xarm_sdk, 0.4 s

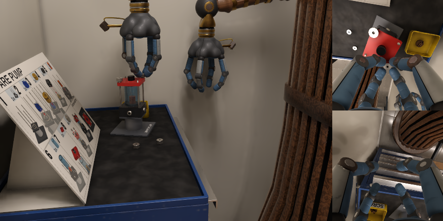R 201 -330 103, 0 0 -100, 54 84 0, 62, tips 0 -40 179, 41 0 179, -1 41 178, -40 0 179. L 443 -199 193, 0 0 -100, 80 -60 0, 18, tips 0 19 179, 19 0 178, 0 -19 179, -19 0 179. Base. Camera 490 803 382, -12 -94 -31, -99 13 -2
right.set_servo_cartesian([200.5, -330.3, 103.4, 179.9, 0.0, 147.4])
right.set_gripper_position(269)
right.move_thumb(0.0, -40.5, 178.8)
right.move_index(40.7, -0.2, 179.4)
right.move_middle(-0.5, 40.9, 178.4)
right.move_ring(-40.2, 0.0, 179.2)
left.set_servo_cartesian([443.1, -198.6, 192.8, -179.9, 0.0, 52.8])
left.set_gripper_position(77)
left.move_thumb(0.0, 18.7, 178.8)
left.move_index(18.7, 0.0, 178.2)
left.move_middle(-0.1, -18.7, 179.4)
left.move_ring(-18.7, 0.2, 179.2)
base.move(0.0, 0.0, 0.0)

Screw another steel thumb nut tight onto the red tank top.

right.set_servo_cartesian([200.3, -329.8, 103.6, 179.9, 0.0, 147.4])
right.move_thumb(0.0, -40.6, 178.8)
right.move_index(40.8, -0.2, 179.4)
right.move_middle(-0.5, 41.0, 178.4)
right.move_ring(-40.3, 0.0, 179.1)
left.set_servo_cartesian([442.7, -198.7, 197.6, -179.8, 0.0, 99.4])
left.set_gripper_position(124)
left.move_thumb(0.0, 23.7, 178.8)
left.move_index(23.7, 0.0, 178.2)
left.move_middle(-0.1, -24.7, 178.4)
left.move_ring(-24.2, 0.2, 179.1)
